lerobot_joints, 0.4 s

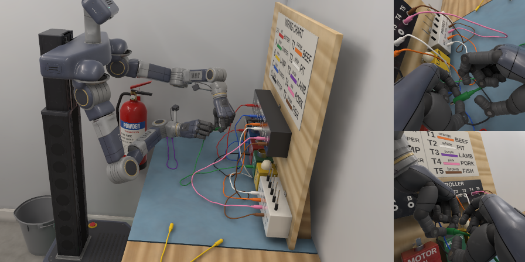R joints 29 31 -91 99 111 87 -49, 544 -78 165, 96 10 -25, 24 -73 64, 11, tips 18 29 107, 18 66 108, 6 43 74, -10 40 66, -21 39 60. L joints 9 80 -66 65 80 -72 -16, 564 -64 160, -1 3 -100, -39 92 3, 0, tips 18 -36 106, 19 -57 107, 7 -45 63, -10 -43 56, -22 -42 50. Torso joints 559. Base. Camera 464 -1458 786, 0 91 -41, 100 2 7
{"right_j1.pos": 28.7, "right_j2.pos": 31.1, "right_j3.pos": -91.4, "right_j4.pos": 98.8, "right_j5.pos": 110.8, "right_j6.pos": 87.2, "right_j7.pos": -48.9, "right_grip.pos": 11, "right_thumb_x.pos": 17.7, "right_thumb_y.pos": 28.6, "right_thumb_z.pos": 106.5, "right_index_x.pos": 18.0, "right_index_y.pos": 65.9, "right_index_z.pos": 107.7, "right_middle_x.pos": 5.8, "right_middle_y.pos": 43.2, "right_middle_z.pos": 74.4, "right_ring_x.pos": -9.9, "right_ring_y.pos": 40.3, "right_ring_z.pos": 66.3, "right_little_x.pos": -21.5, "right_little_y.pos": 39.0, "right_little_z.pos": 59.5, "left_j1.pos": 9.2, "left_j2.pos": 80.0, "left_j3.pos": -66.4, "left_j4.pos": 65.3, "left_j5.pos": 79.7, "left_j6.pos": -72.4, "left_j7.pos": -16.2, "left_grip.pos": 0, "left_thumb_x.pos": 17.6, "left_thumb_y.pos": -36.4, "left_thumb_z.pos": 105.6, "left_index_x.pos": 18.8, "left_index_y.pos": -56.5, "left_index_z.pos": 107.2, "left_middle_x.pos": 6.8, "left_middle_y.pos": -44.9, "left_middle_z.pos": 62.6, "left_ring_x.pos": -10.1, "left_ring_y.pos": -43.2, "left_ring_z.pos": 55.6, "left_little_x.pos": -22.0, "left_little_y.pos": -42.1, "left_little_z.pos": 50.5, "t1.pos": 558.9, "forward.pos": 0.0, "left.pos": 0.0, "turn_left.pos": 0.0}

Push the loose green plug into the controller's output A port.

{"right_j1.pos": 28.7, "right_j2.pos": 31.0, "right_j3.pos": -91.3, "right_j4.pos": 98.6, "right_j5.pos": 110.8, "right_j6.pos": 87.0, "right_j7.pos": -48.8, "right_grip.pos": 4, "right_thumb_x.pos": 17.7, "right_thumb_y.pos": 33.6, "right_thumb_z.pos": 106.5, "right_index_x.pos": 18.0, "right_index_y.pos": 60.9, "right_index_z.pos": 107.7, "right_middle_x.pos": 5.7, "right_middle_y.pos": 43.2, "right_middle_z.pos": 74.5, "right_ring_x.pos": -9.9, "right_ring_y.pos": 40.3, "right_ring_z.pos": 66.1, "right_little_x.pos": -21.2, "right_little_y.pos": 39.0, "right_little_z.pos": 59.6, "left_j1.pos": 9.2, "left_j2.pos": 80.0, "left_j3.pos": -66.4, "left_j4.pos": 65.4, "left_j5.pos": 79.7, "left_j6.pos": -72.4, "left_j7.pos": -16.2, "left_grip.pos": 0, "left_thumb_x.pos": 19.6, "left_thumb_y.pos": -50.4, "left_thumb_z.pos": 98.9, "left_index_x.pos": 21.9, "left_index_y.pos": -41.5, "left_index_z.pos": 97.1, "left_middle_x.pos": 6.8, "left_middle_y.pos": -45.0, "left_middle_z.pos": 62.5, "left_ring_x.pos": -10.2, "left_ring_y.pos": -43.5, "left_ring_z.pos": 55.5, "left_little_x.pos": -21.6, "left_little_y.pos": -42.1, "left_little_z.pos": 50.4, "t1.pos": 558.9, "forward.pos": -0.1, "left.pos": -0.2, "turn_left.pos": 0.0}
